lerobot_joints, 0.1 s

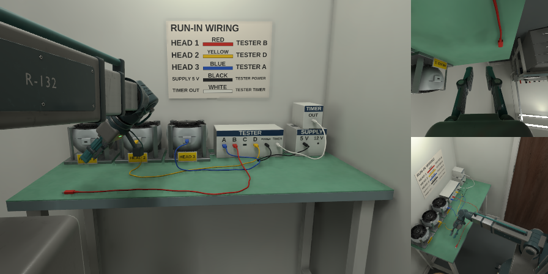R joints 9 83 75 75 46 -80 -90, 693 60 95, 20 68 -70, -96 28 0, 27. Torso joints 591. Base. Camera -69 -225 313, 97 -5 -22, -5 -100 -1
{"j1.pos": 9.1, "j2.pos": 82.9, "j3.pos": 74.8, "j4.pos": 74.8, "j5.pos": 45.8, "j6.pos": -79.7, "j7.pos": -90.2, "grip.pos": 28, "t1.pos": 590.8, "forward.pos": 0.0, "left.pos": 0.0, "turn_left.pos": 0.0}

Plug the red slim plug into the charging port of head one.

{"j1.pos": 8.2, "j2.pos": 81.9, "j3.pos": 76.4, "j4.pos": 76.4, "j5.pos": 45.4, "j6.pos": -86.2, "j7.pos": -98.0, "grip.pos": 28, "t1.pos": 590.7, "forward.pos": 0.2, "left.pos": 0.0, "turn_left.pos": 0.0}
